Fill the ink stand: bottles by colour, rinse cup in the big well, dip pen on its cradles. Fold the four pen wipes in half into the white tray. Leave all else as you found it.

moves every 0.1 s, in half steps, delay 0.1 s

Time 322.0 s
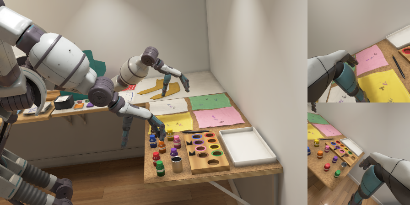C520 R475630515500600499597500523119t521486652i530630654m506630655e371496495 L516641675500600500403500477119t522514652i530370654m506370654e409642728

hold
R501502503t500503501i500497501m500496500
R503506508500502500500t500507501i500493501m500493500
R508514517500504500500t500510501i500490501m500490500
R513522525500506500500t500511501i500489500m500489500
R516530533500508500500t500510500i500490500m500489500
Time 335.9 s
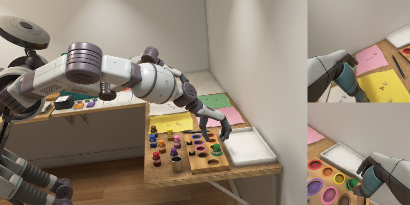C520 R549660560501600500600499501043t522526653i530590655m506590655e438550505 L516641675500600500403500477119t522514652i530370654m506370654e409642728

R414500501
R412502500
R412504500
R412504500
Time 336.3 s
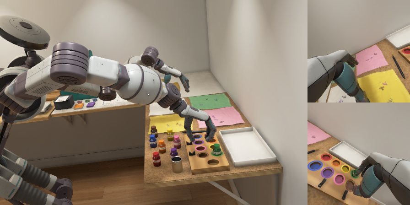C520 R531659560501600500600499501043t522526653i530590655m506590655e429547495 L516641675500600500403500477119t522514652i530370654m506370654e409642728

R412502500
R412502500
R412504500
R412504500499498502500
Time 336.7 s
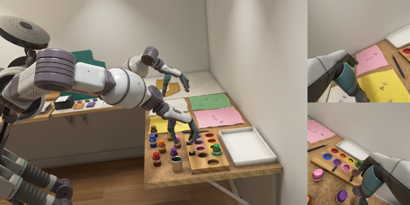C520 R515659560501600500600499501043t522526653i530590655m506590655e420548485 L516641675500600500403500477119t522514652i530370654m506370654e409642728

R412504500
R415504499
R420502501
R428506500
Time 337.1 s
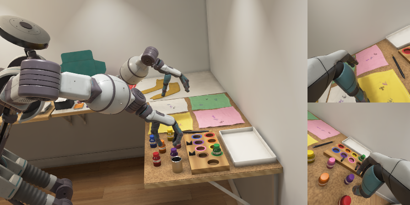C520 R495660560501600500600499502043t522526653i530590655m506590655e411552475 L516641675500600500403500477119t522514652i530370654m506370654e409642728

R441518500
R456530500
R476540500
R491542500
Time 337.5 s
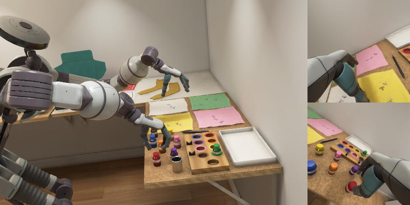C520 R484664560501600500600499502043t522526653i530590655m506590655e405557469 L516641675500600500403500477119t522514652i530370654m506370654e409642728

R500538500
R500530500
R500522500
R500514500
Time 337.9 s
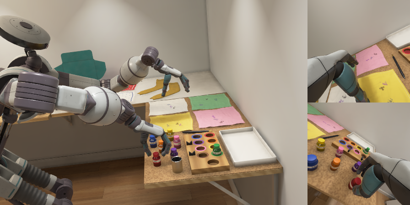C520 R484671560500600500600500502043t522526653i530590655m506590655e407560470 L516641675500600500403500477119t522514652i530370654m506370654e409642728

hold
hold
hold
Rt500504500i500496500m500496500
R497500501t500505500i500494500m500495500
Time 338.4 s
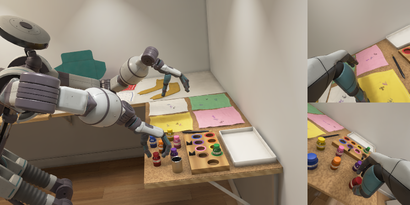C520 R484672560501600500600499502043t522526653i530590655m506590655e408560471 L516641675500600500403500477119t522514652i530370654m506370654e409642728

Rt500505500i500494500m500495500
Rt500505500i500494500m500495500
Rt500505500i500494500m500495500
Ri500494500m500495500
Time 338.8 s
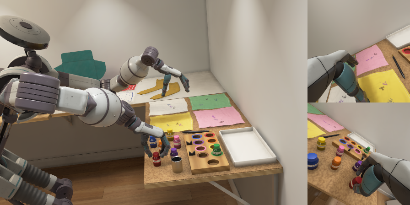C520 R483672560501600500600499502032t522532653i530583655m506584655e408561471 L516641675500600500403500477119t522514652i530370654m506370654e409642728

Rt499504500i500494500m500494500
Rt499505500i500494500m500495500
Rt499500500i500496500m500494500
Ri500499499m500494499
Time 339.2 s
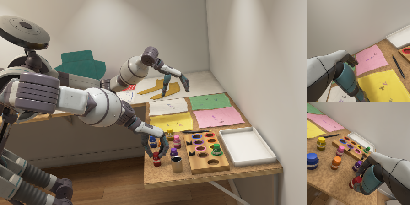C520 R483672560501600500600499502021t521536654i530577655m506577655e408561471 L516641675500600500403500477119t522514652i530370654m506370654e409642728

Rm500494500
Rt501506499i500496499m500500499
Rt501511498i500493499m500500499
Rt501513497i499492498
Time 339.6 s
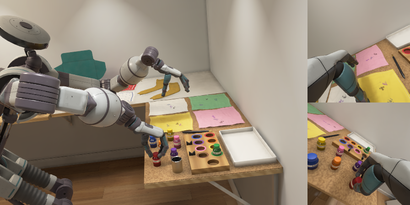C520 R483672560501600500600499502020t521534654i530576655m506574655e408560471 L516641675500600500403500477119t522514652i530370654m506370654e409642728

Rm500498499
Rm500497499
Ri500492498
R500494500
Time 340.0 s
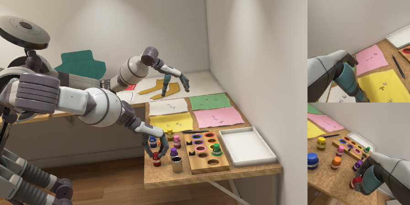C520 R483672560501600500600499502018t520536653i530575655m506575654e408561471 L516641675500600500403500477119t522514652i530370654m506370654e409642728

R500484500
R500470500
R499458502
R499442502
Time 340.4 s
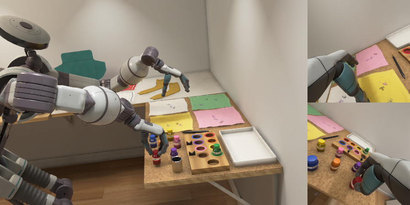C520 R483669560501600500600499502018t520536653i530575655m506575654e407560470 L516641675500600500403500477119t522514652i530370654m506370654e409642728

R503434503t502512497i499490497
R517432512t502513497m500496499
R534440522499500502500
R553462537
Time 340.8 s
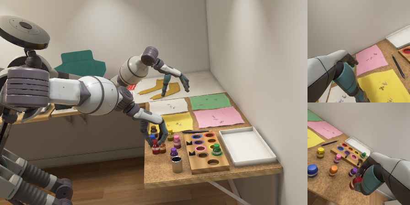C520 R484657561501600500600499502018t521536653i530575655m506574655e403555469 L516641675500600500403500477119t522514652i530370654m506370654e409642728

R566486547
R574498551
R574498551
R574498551
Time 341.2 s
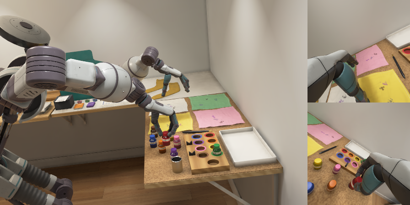C520 R499652571499600499600501502018t521536653i530575655m505574655e415545482 L516641675500600500403500477119t522514652i530370654m506370654e409642728

R572498550
R572498550
R574498551
R574500551
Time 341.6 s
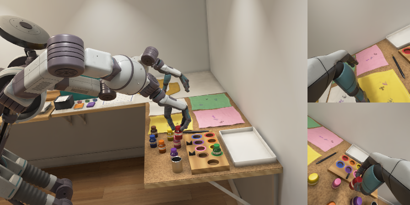C520 R514652582499600499600501502018t521536653i530575655m505574655e427540497 L516641675500600500403500477119t522514652i530370654m506370654e409642728

R574500551e547514556
R574498551e545538540
R573498548e545556531
R573498546e543554535
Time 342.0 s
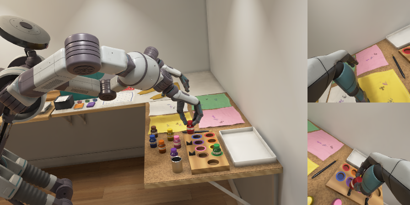C520 R529652593499600499600501502018t521536653i530575655m505574655e438543509 L516641675500600500403500477119t522514652i530370654m506370654e409642728

R572500545e541554536
R569500546e541562536
R563502541i500489497e535554535
R553514533e531552534
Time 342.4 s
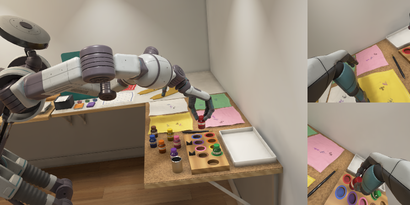C520 R543652603499600500600501502018t521536653i530575655m505574655e447554517 L516641675500600500403500477119t522514652i530370654m506370654e409642728

R541524525e525550527
R525536513e516542514
R509540504
R502538501
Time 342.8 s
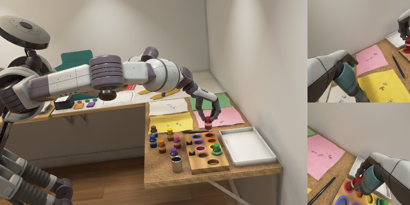C520 R551658607499600500600501502018t521536653i530575655m505574655e452564523 L516641675500600500403500477119t522514652i530370654m506370654e409642728

R500530500
R500522500
R501514498
R501506498
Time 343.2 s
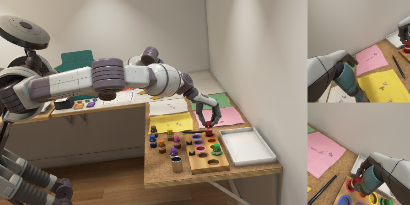C520 R551664607500600500600500502018t521536653i530575655m505574655e453567524 L516641675500600500403500477119t522514652i530370654m506370654e409642728

hold
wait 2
R501502503
R502504505
R500508504
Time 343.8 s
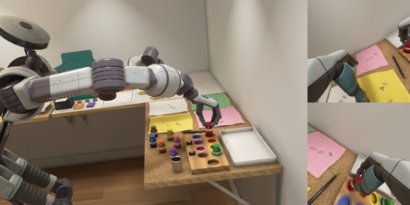C520 R551664607500600500600500502018t521536653i530575655m505574655e453568524 L516641675500600500403500477119t522514652i530370654m506370654e409642728

R501508503
R500510500
R500510500
R500512500
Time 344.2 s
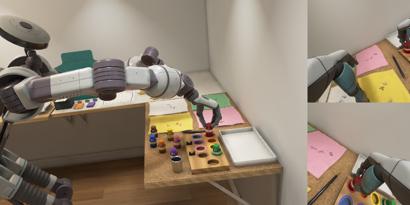C520 R551666608500600500600500502018t521536653i530575655m505574655e454569525 L516641675500600500403500477119t522514652i530370654m506370654e409642728

R499512502
R499512502
R500510500
R501510498
